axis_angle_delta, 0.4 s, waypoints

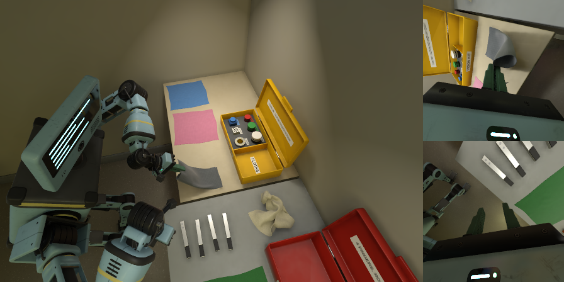R 437 -318 1003, 0 1 -100, 82 -57 -1, 40. L 535 -26 929, 72 2 -70, -70 -2 -72, 2. Base. Camera 582 -547 1793, 11 60 -80, 98 -21 -3

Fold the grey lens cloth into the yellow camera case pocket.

right position: 0.0 0.0 0.0
left position: 1.9 0.4 5.4; rotation: -0.04 1.00 0.00 4.9; gripper: 0.0
